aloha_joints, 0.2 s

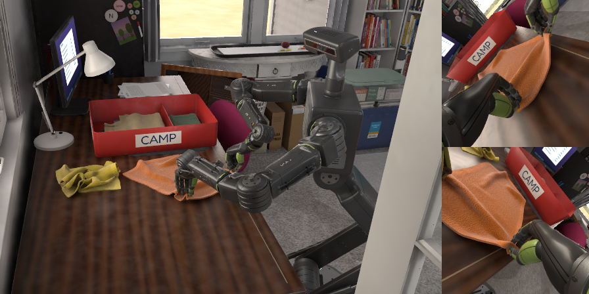R joints 84 13 -106 126 53 -111 145, 347 -45 44, 2 -1 -100, 86 -52 2, 2, tips 18 41 122, 21 59 125, 4 57 125, -13 54 122, -27 55 109. L joints 70 49 -80 94 100 -53 -40, 489 144 38, 1 -3 -100, -25 97 -3, 0, tips 16 -44 122, 21 -52 125, 4 -54 125, -12 -49 122, -27 -51 109. Torso joints 347. Base. Camera 236 1546 956, 9 -89 -45, -99 -13 5
[1.214, 0.850, -1.397, 1.636, 1.745, -0.925, -0.699, 0.00, 0.016, -0.044, 0.122, 0.021, -0.052, 0.125, 0.004, -0.054, 0.125, -0.012, -0.049, 0.122, -0.027, -0.051, 0.109, 1.466, 0.220, -1.856, 2.200, 0.928, -1.946, 2.524, 0.02, 0.018, 0.041, 0.122, 0.021, 0.059, 0.125, 0.004, 0.057, 0.125, -0.013, 0.054, 0.122, -0.027, 0.055, 0.109, 0.347, 0.000, 0.000, 0.000]

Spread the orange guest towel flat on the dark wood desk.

[1.214, 0.849, -1.398, 1.637, 1.744, -0.925, -0.698, 0.00, 0.017, -0.052, 0.118, 0.021, -0.045, 0.122, 0.005, -0.049, 0.123, -0.012, -0.048, 0.122, -0.027, -0.050, 0.110, 1.466, 0.220, -1.857, 2.200, 0.928, -1.946, 2.524, 0.00, 0.017, 0.052, 0.118, 0.021, 0.050, 0.122, 0.004, 0.054, 0.123, -0.013, 0.053, 0.122, -0.027, 0.055, 0.109, 0.347, 0.000, 0.000, 0.000]
